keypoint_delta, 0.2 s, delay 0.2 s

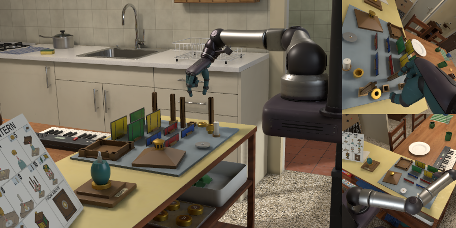R 93 450 2017, -1 100 -1, -87 -1 -50, 30, tips 15 16 124, 15 78 125, 6 44 75, -10 41 66, -21 39 59. Base. Camera 1460, -1 26 97, 100 3 0

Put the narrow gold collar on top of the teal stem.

R515579503494499508513500496t500500500i500501500m499500500r500500500l500500500 B500500500
